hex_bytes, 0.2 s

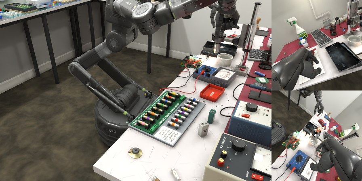R 346 325 956, -7 100 -6, 56 9 83, 32, tips 15 14 124, 15 79 125, 6 44 74, -10 40 66, -22 39 60. L 469 404 1360, -5 96 -26, -90 7 42, 6, tips 15 -31 124, 15 -62 126, 6 -44 74, -10 -40 66, -21 -39 60. Base. Camera 516, 0 53 85, 100 1 0

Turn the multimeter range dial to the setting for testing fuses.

86B808A527AD81A5CCA7F8008008008008008008008008008008008008008008008C57A58588297AD808EED800800800800800800800800800800800800800800800800800800
